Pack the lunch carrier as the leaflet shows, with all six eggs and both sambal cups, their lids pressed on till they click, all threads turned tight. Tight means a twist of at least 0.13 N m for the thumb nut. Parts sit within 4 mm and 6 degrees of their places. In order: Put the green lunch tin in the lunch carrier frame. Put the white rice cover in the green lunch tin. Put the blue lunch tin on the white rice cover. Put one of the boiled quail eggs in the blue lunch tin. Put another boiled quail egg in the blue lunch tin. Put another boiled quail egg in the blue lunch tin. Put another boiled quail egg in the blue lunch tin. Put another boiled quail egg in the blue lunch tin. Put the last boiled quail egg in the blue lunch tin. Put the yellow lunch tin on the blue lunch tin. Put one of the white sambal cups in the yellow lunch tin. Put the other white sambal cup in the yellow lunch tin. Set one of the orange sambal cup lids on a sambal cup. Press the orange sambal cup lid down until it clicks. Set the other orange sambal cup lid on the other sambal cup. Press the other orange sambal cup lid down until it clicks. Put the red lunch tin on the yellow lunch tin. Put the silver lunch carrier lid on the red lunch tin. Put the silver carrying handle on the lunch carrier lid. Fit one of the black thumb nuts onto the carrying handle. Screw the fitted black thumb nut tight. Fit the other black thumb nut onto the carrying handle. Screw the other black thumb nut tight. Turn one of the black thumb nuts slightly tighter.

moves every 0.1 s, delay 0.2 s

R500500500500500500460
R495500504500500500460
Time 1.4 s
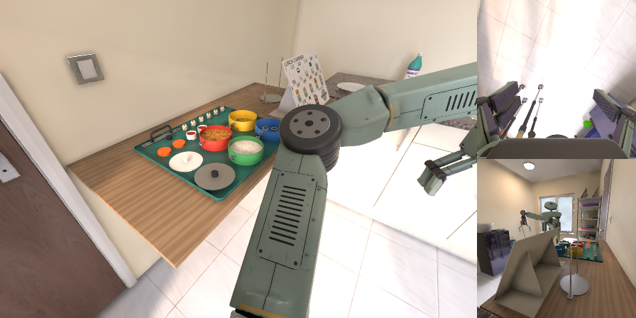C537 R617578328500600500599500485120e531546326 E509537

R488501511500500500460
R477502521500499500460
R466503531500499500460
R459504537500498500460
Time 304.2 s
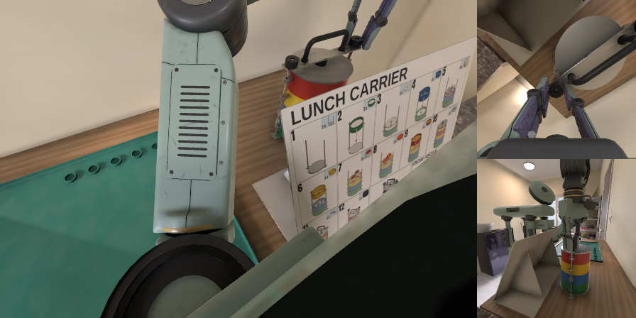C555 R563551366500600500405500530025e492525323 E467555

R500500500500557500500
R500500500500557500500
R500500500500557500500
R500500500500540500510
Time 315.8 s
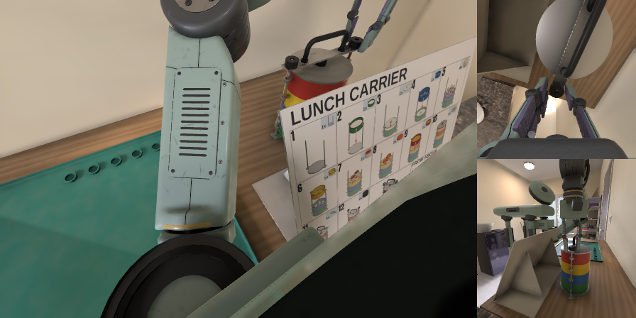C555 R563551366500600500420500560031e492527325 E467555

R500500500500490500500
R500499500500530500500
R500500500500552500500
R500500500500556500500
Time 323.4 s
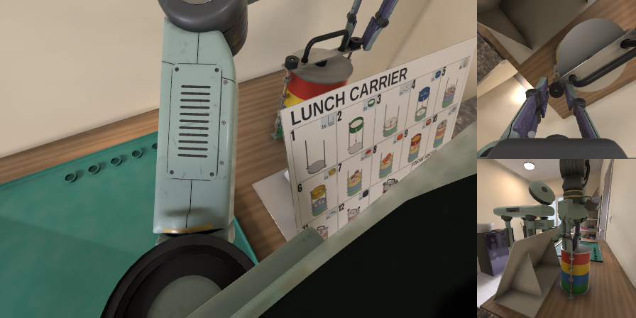C555 R563551366500600500401500516030e492525323 E467555

R500500500500555500500
R500500500500556500500
R500500500500557500500
R499500500500557500500
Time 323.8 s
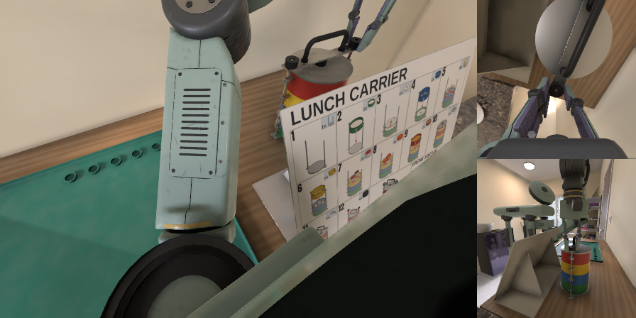C555 R563551366500600500427500568025e492528325 E467555

R499500500500548500510
R499500500500511500506
R499500500500470500500
R500500500500449500500
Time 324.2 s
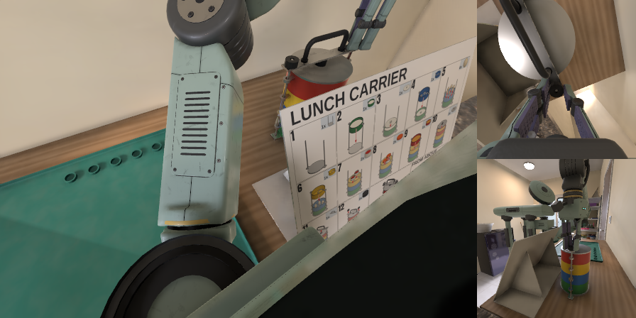C555 R563552366500600500500500600027e493531327 E467555

R500500500499444500500
R500500500500443500500
R500500500500443500500
R500500499500444500500
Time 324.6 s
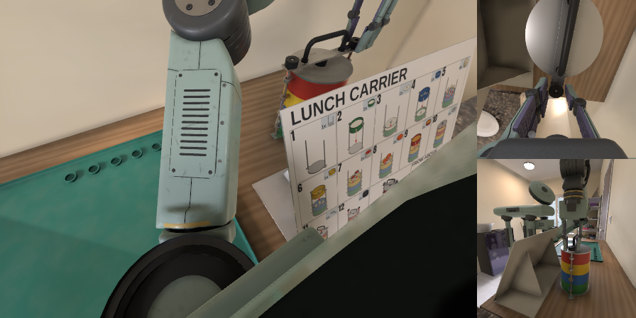C555 R563552366500600500442500582031e492529326 E467555

R500500500500452500489
R500500500500489500500
R500500500500530499500
R500500500500551500500
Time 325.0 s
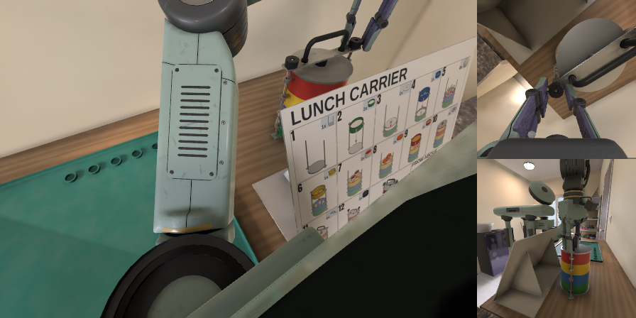C555 R563552366500600500401500514029e492525324 E467555

R500500500500556500500
R500500500500556500500
R500500500500556500500
R500500500500556500500
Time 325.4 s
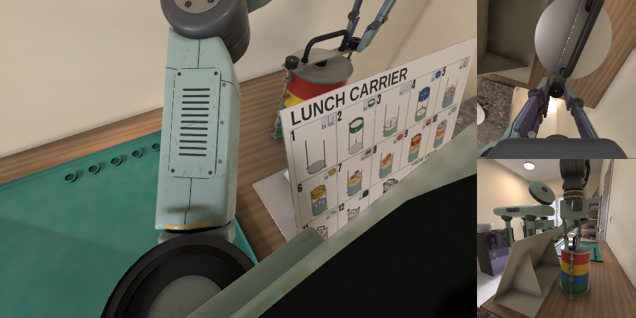C555 R563552366500600500428500569025e492528325 E467555

R501500500500549500510
R500500500500512500506
R500500500500470500500
R500500500500448500500
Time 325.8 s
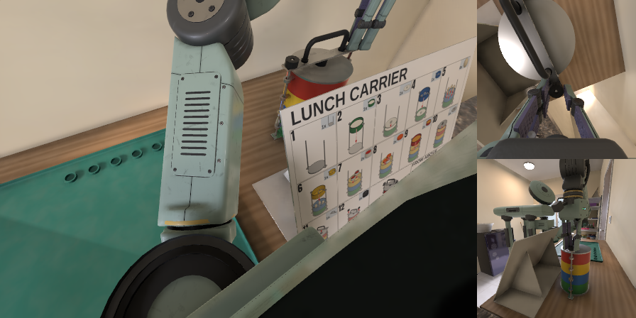C555 R563552366500600500496500600025e493531327 E467555

R500500500500444500500
R500500500500444500500
R499499500500443500500
R500500500500443499500
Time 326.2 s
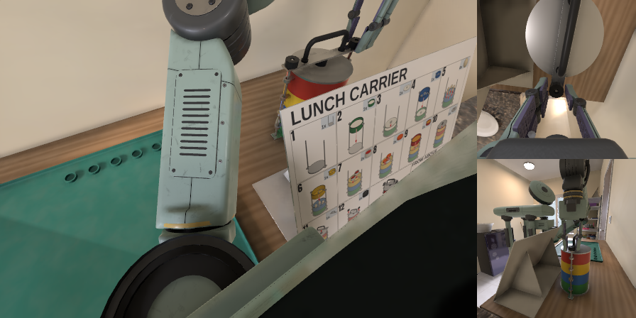C555 R563552366500600500434500575031e492529326 E467555

R500500500500452500489
R500500500500490500500
R500500499500531500500
R500500500500552500500
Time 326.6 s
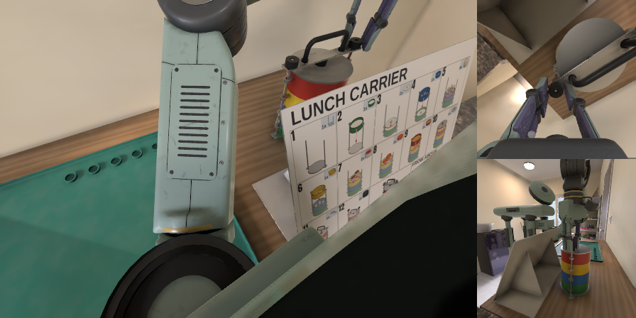C555 R563552366500600500401500513027e492525323 E467555

R500500500500557500500
R500500500500557500500
R500500500500556500500
R500500500500555500500
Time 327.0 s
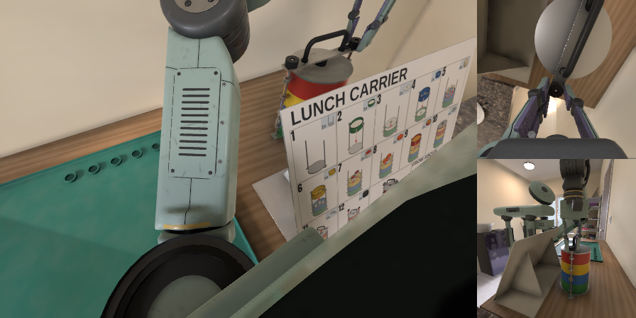C555 R563551366500600500435500576025e492528325 E467555

R500500500500553500500
R500500500500534500500
R500500499500512500500
hold
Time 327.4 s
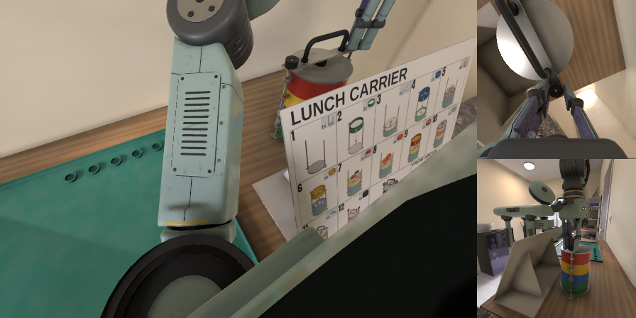C555 R563552366500600500506500600025e493531327 E467555

hold
R500500500500477500510
R500500500500454500506
R500500500500444500500
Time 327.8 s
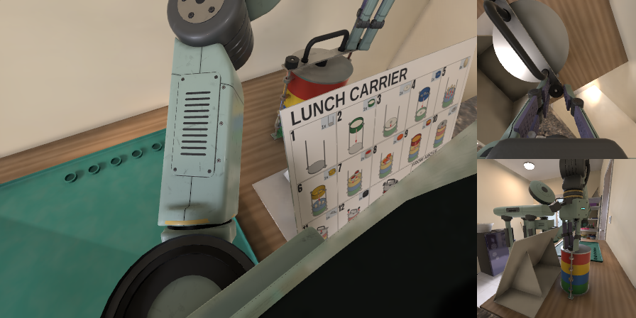C555 R563552366500600500508500600025e493531327 E467555

R500500500500444500500
R500500500500443500500
R500500500500444500500
R500500500500444499500
